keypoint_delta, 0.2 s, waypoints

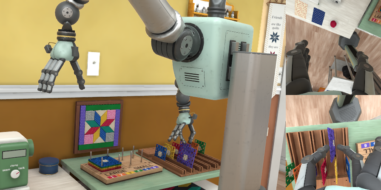R 269 475 1771, 15 94 -30, -83 -5 -56, 18, tips 0 -19 145, 23 102 129, 0 17 147, -23 101 130. L -246 151 1130, 0 100 0, 63 0 78, 126, tips 0 76 145, 23 -74 147, 0 -74 147, -23 -74 147. Base. Camera 635, 1 14 99, 100 -8 0

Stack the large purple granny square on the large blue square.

R498504498502499504503500503t500500500i500499500m500500500r500502498 L500500500500500500500501500 B500500500
